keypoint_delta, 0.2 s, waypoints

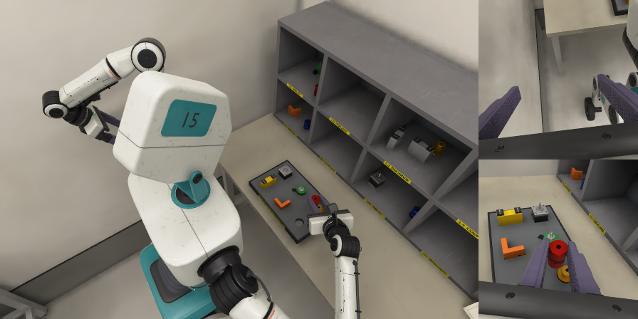R 218 904 531, -10 50 86, 99 0 11, 29. L -431 746 715, 44 85 30, 56 0 -83, 128. Camera 1847, -4 78 62, 100 5 0

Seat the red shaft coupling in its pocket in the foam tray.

R481533475509500497452500495 L500500500500500500500500500
